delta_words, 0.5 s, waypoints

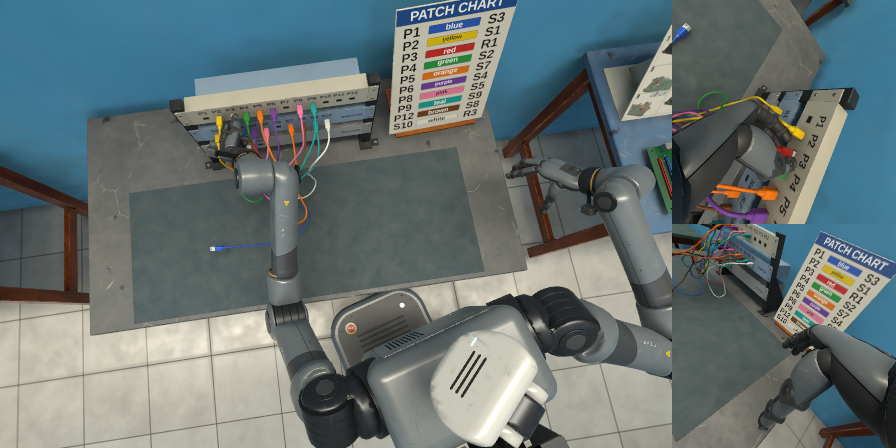R 482 972 298, -24 95 -18, -56 2 83, 96, tips 17 -13 122, 29 106 123, 6 107 125, -18 107 121. L -255 901 446, -6 16 99, 52 -84 16, 21, tips 17 -28 123, 25 -68 125, 6 -65 125, -13 -40 69. Base. Camera 1196, 0 98 21, 100 0 0

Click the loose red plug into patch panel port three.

R right 0 tipaway 0t500500500i500500500m500500500r500500500 L right 2 up 1 near 34 tipleft 2 close 1t500500500i500501500m500500500r500499499 B500500500
